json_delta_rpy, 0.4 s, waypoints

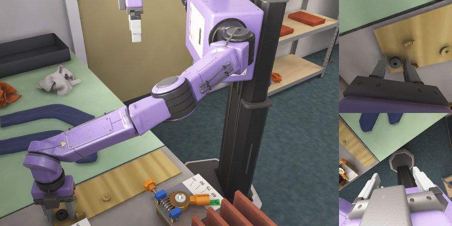R 352 70 364, 0 0 -100, 0 -100 0, 94. L 610 478 23, 0 0 -100, -100 5 0, 46. Base. Camera 419 1063 749, -15 -80 -58, -98 18 0

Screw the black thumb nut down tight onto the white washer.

{"right": {"position": {"x": -0.2, "y": -0.2, "z": 0.1}}, "left": {"position": {"x": 0.3, "y": 0.2, "z": -0.4}, "rotation": {"roll": 0.0, "pitch": 0.0, "yaw": 0.1}, "grip": 0.00}}
